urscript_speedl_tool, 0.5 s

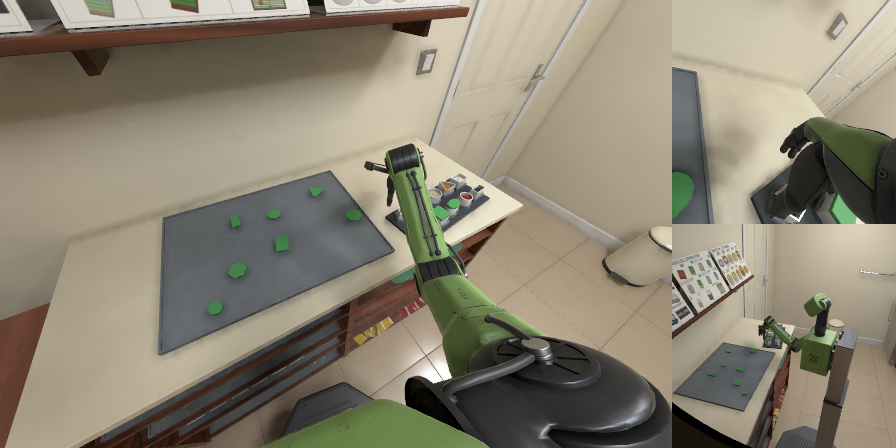R 189 493 574, 1 100 0, 40 -1 92, 65, tips 15 7 125, 23 87 126, 6 86 125, -10 40 66. Base. Head -18 48. Camera 592, 0 74 67, 100 0 0

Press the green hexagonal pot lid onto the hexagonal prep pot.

speedl(in_tool([0.001, -0.001, -0.001, 0.00, 0.00, 0.00]), a=5)
rq_move(82)
set_thumb([0.000, 0.000, 0.000])
set_index([0.000, 0.000, 0.000])
set_middle([0.000, 0.000, 0.000])
set_ring([0.000, 0.000, 0.000])
set_base([-0.043, -0.002, 0.207])
set_head([0.00, 0.00])
